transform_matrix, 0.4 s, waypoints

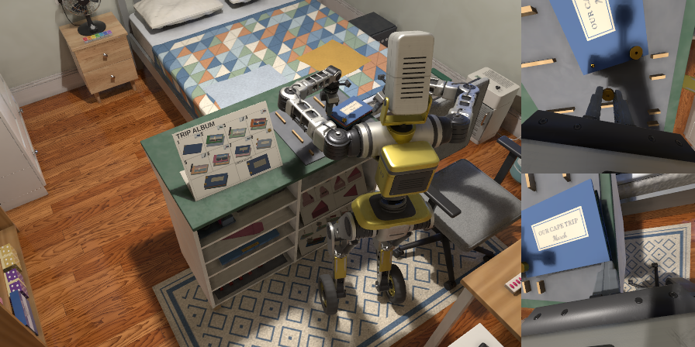R 518 -131 875, 21 28 -94, 48 -86 -15, 0. L 498 111 917, 0 0 -100, -100 2 0, 20. Base. Camera -1004 632 2245, 66 -8 -75, -16 -99 -3
right matrix: 0.849 0.482 0.214 0.518 0.420 -0.864 0.278 -0.131 0.319 -0.146 -0.936 0.875; gripper: 0.000
left matrix: -0.019 -1.000 -0.004 0.498 -1.000 0.019 0.001 0.111 -0.001 0.004 -1.000 0.917; gripper: 0.020
base: 0.000 0.000 0.000

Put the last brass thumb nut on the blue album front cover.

right matrix: 0.849 0.482 0.214 0.517 0.421 -0.864 0.278 -0.131 0.319 -0.146 -0.937 0.875
left matrix: 0.172 -0.985 0.005 0.528 -0.985 -0.172 -0.002 0.093 0.002 -0.005 -1.000 0.901; gripper: 0.014
